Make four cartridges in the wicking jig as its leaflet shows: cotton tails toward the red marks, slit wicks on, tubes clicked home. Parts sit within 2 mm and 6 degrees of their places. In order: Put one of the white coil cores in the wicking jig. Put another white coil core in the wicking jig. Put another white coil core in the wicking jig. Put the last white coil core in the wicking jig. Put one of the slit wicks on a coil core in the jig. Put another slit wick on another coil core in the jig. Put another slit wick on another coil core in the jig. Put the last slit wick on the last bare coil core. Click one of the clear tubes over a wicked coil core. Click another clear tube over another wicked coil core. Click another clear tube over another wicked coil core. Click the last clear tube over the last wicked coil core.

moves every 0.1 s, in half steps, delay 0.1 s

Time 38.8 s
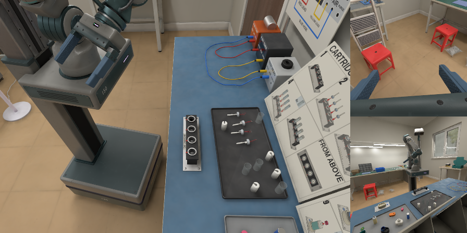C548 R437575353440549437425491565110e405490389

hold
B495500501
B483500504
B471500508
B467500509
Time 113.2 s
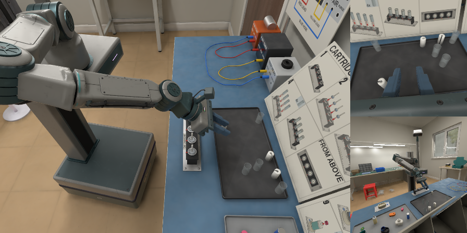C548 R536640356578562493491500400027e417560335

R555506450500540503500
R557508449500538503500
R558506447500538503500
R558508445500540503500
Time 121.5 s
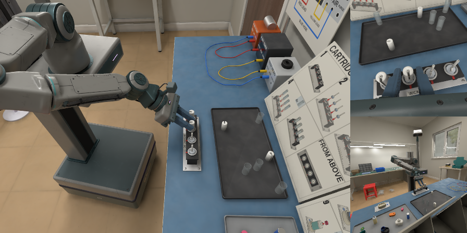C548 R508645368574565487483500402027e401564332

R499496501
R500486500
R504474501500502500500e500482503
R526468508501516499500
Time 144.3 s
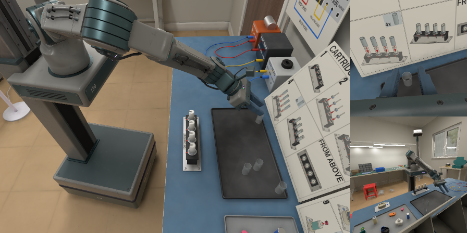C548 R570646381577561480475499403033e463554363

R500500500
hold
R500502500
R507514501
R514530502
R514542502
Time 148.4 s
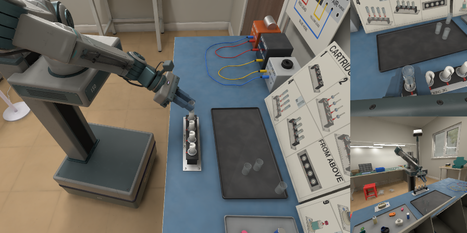C548 R509635379578560483478500402020e421537344

R500506500
R500506500
R500510500
R500516500
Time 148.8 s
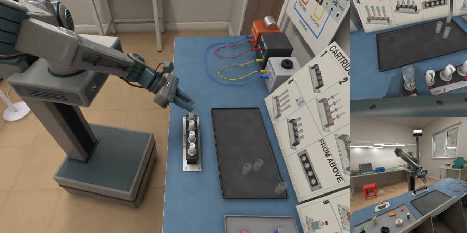C548 R509636380578560483478500402020e421539343

R501526499
R503528500
R500528500
R500528500
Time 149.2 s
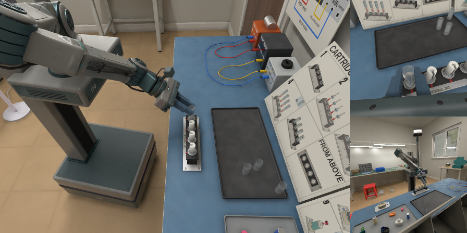C548 R509641380578560483478500402020e423543342

R500522500
R500516500
R500510500
R501510499
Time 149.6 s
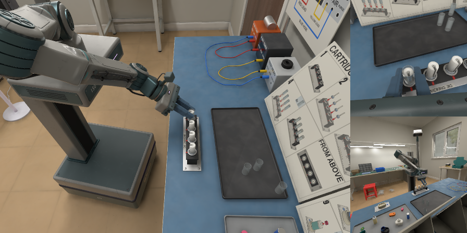C548 R509645380578560483478500402020e424548340

R504512498
R504514498
R506514497
hold
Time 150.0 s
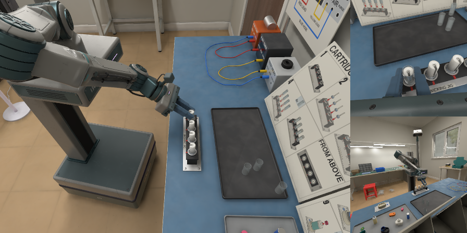C548 R509645380578560483478500402020e424550340

hold
R501508499
R499502499
R499496499
R499494499
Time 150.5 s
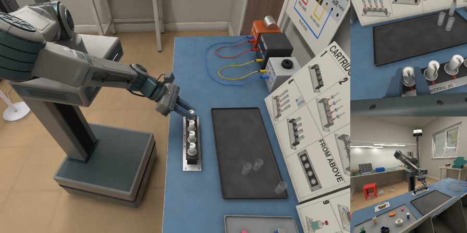C548 R509645380578560483478500402020e424549340

R500492500
R500496500
hold
hold
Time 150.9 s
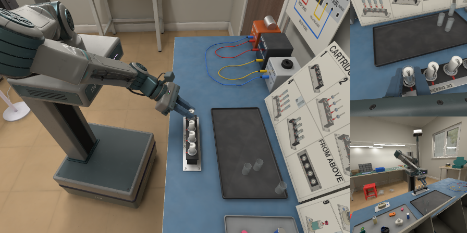C548 R509644380578560483478500402020e424548340

R500504500
R500508500
hold
R500504500500500500510
hold
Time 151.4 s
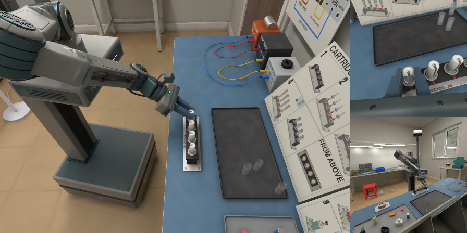C548 R509645380578560483478500402020e424549340

hold
hold
R500496500
R500484500
R503472497
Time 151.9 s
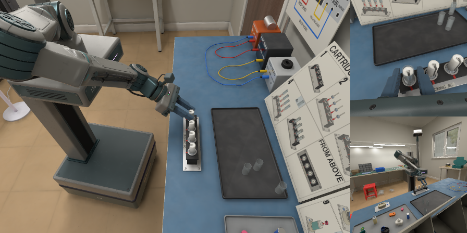C548 R509646380578560483478500402030e424549340

R514460483
R529460464
R548474441
R560494425
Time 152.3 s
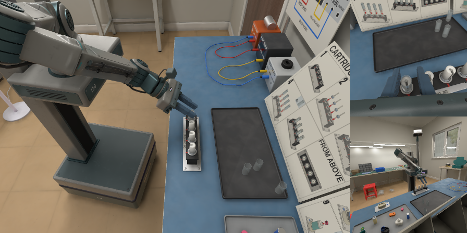C548 R512638376578560482478500402030e421541342

R567504415
R567508415500498500503
R568510416
R568510416
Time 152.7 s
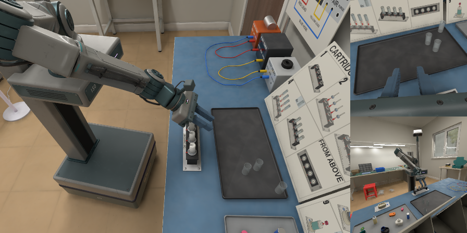C548 R523638362578560483478500402030e422541342

R567512415
R566512416
R560512425
R552514436
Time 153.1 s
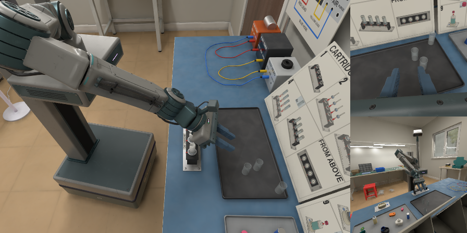C548 R537641344578561483479500402033e428547342

R534514455
R520512473
R508506488
hold
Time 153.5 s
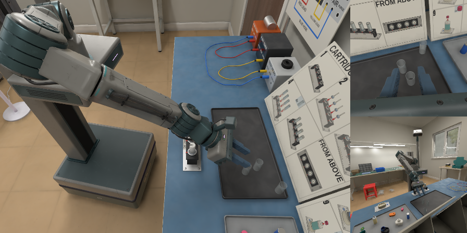C548 R546644332578561483479500402033e433552342

R500500500
hold
R500502500
R504516498
R508532500
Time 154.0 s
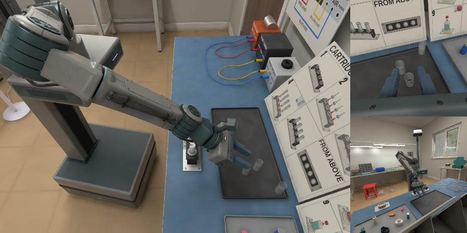C548 R546645331578561483479500402033e433552342

R508544500503500500500
R504544501
R500532497500500500500
R500518500
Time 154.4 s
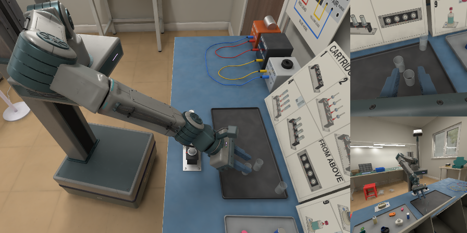C548 R548652331578561484479501402033e434560341

R500508500
hold
hold
R500498500500500500467
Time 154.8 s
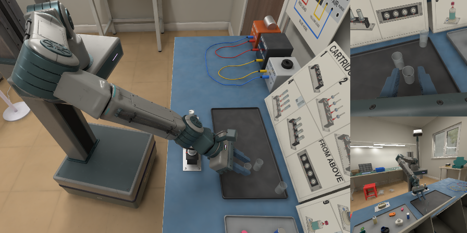C548 R548655331578561484479500402033e435562340

hold
R500500500
hold
hold
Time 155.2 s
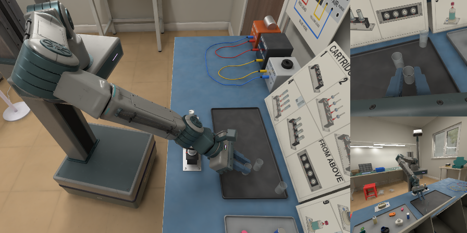C548 R548655331578561484479500402020e435562340

hold
R500484500e503480506
R496468504e497460509
R474450525
R446448548500498500500
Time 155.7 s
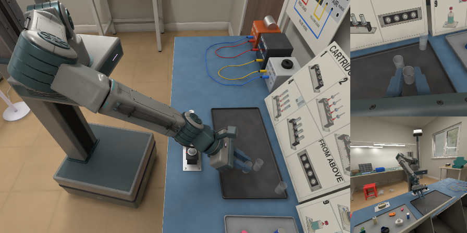C548 R547651332578561484479500402020e435559341

R427450563
R423458570500496500500
R421462574
R419464574500494500500
